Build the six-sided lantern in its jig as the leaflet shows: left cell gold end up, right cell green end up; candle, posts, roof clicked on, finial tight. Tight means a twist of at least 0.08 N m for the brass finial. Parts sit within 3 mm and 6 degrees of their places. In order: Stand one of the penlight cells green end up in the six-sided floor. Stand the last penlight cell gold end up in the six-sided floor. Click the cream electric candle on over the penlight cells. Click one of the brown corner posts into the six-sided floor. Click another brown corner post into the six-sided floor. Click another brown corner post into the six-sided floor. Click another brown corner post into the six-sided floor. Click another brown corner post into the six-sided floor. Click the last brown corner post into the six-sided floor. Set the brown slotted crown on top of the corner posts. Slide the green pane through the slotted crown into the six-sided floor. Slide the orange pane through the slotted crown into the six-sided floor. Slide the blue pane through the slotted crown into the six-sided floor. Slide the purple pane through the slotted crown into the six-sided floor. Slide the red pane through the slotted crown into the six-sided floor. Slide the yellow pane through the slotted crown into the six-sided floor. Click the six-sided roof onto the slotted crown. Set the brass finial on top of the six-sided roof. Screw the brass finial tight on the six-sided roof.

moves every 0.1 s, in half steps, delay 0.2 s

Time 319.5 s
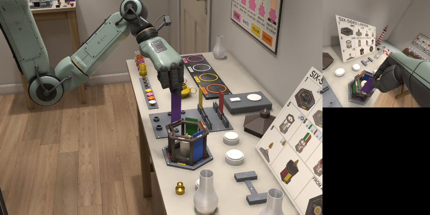C528 R510620510517599499550490414000t520547648i523564651m508554576r487552568e413615512

R498510499
R500510500
R500508500
R500504500
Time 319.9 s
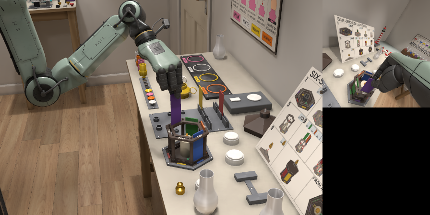C528 R509622510519598497549488413000t520547648i523564651m508554576r487552568e411615512

hold
R500500500
hold
R500504500
R500522500t502509497
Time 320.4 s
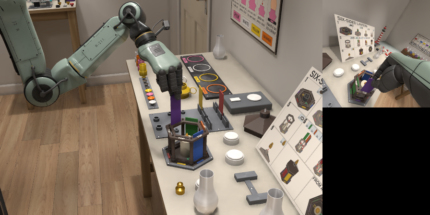C528 R509623510519598497549488413000t520547648i523564651m508554576r487552568e410615512

R500542500
R500560500
R500568500
R498558499
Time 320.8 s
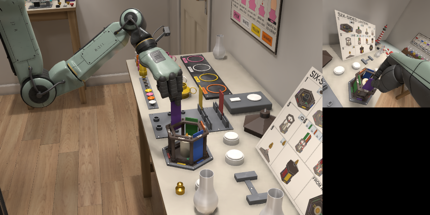C528 R509629510518598497549488413000t520547648i523564651m508554576r487552568e408615511

R498542499
R500530500
R500522500
R500512500
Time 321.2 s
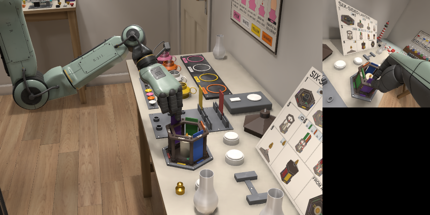C528 R509641510518598496549488413000t520547648i523564651m508554576r487552568e403616509

R500504500
hold
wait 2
Rt501505499i500495499
R500502500t501500500i500499500
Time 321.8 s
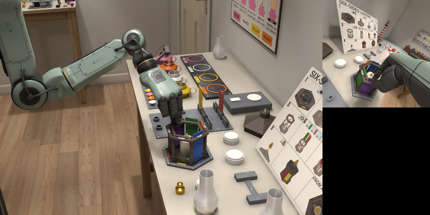C528 R509643510519598497549488413000t520547648i523564651m508554576r487552568e402616509

Rt500499500i500501500
hold
Rt500499500i500501500
Ri500504500
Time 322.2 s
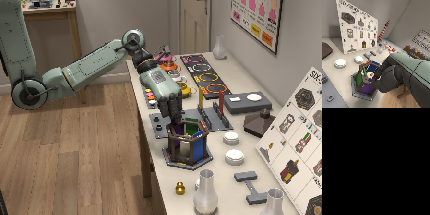C528 R509643510519598497549488413000t520545649i523564651m508554576r487552568e402616509

Rt500496500i499512501m500500501r500500501
R500498500t500492500i498515499m500499506r500498505
R500482500500498500500t500491499i498512497m500498509r500499506
R503464503498494499500t500495500i499503499m500499505r500499506
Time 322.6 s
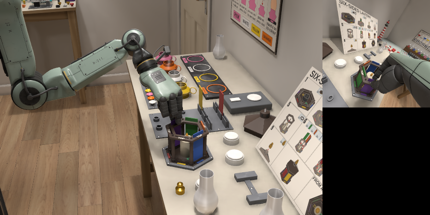C528 R509643510518598497549488413000t520543649i522569652m508554577r487552568e402616509

R515466516497484501500t500501500i500498501m500498505r500499506
R531478532497474503500m500499504r500498505
R544488548497468503500t500503500r500498504
R552496557496466505500m500500503
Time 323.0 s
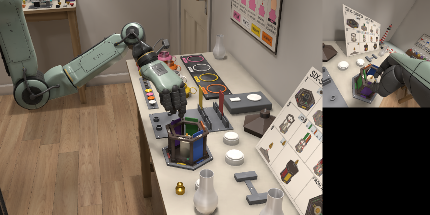C528 R511637512518598497556487418006t520537649i521575650m508551585r487550576e403616509

R553500560498466506500m500501502
R553500560499464504500
R554498558497464501500m500501501
R554498558497464503500
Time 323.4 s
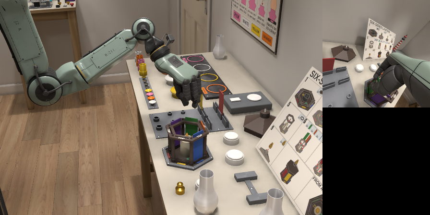C528 R521637523515599498573488433004t520539649i521573651m508551589r487548579e412615513

R555500560499464504500
R555500560499464504500
R554500558499466504500
R554498558499466502500
